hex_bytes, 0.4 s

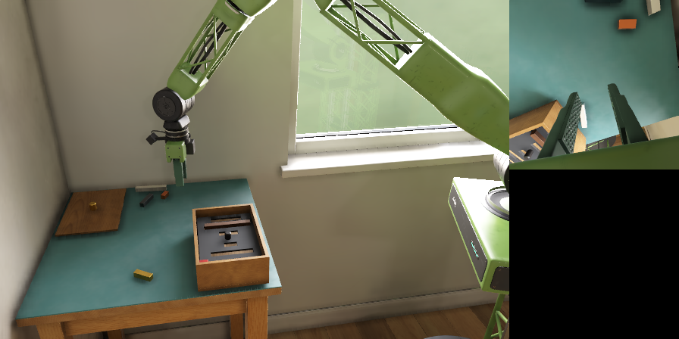R -215 580 1071, 0 100 0, 2 0 100, 40. Base. Camera 681, 0 45 89, 100 0 0

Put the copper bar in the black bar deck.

AFCB239A98017FAA2A9E3800800800
